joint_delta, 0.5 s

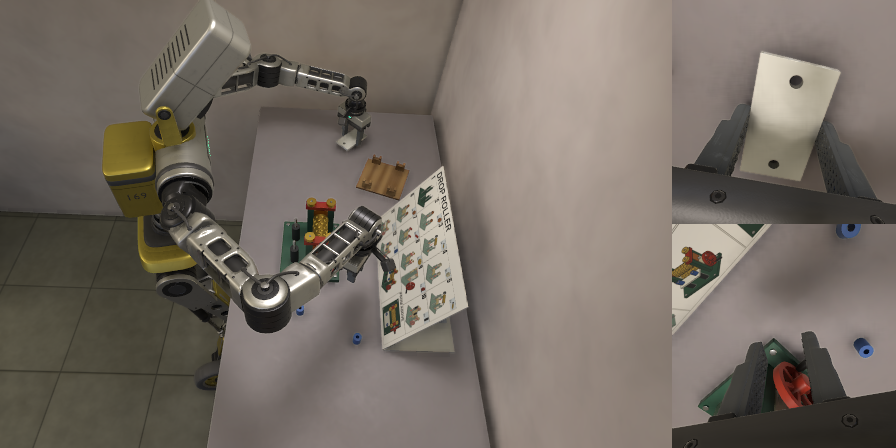R joints 115 65 -118 106 99 -82 -97, 420 -321 152, 0 0 -100, -70 -71 0, 30. L joints 77 30 -85 49 -98 81 -129, 586 281 30, 0 1 -100, -53 85 0, 55. Torso joints 441. Base. Camera 167 -875 1166, 19 56 -80, 97 -24 6

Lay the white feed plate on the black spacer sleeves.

R500500500500500500500501 L590572526684530621660490 B500500500
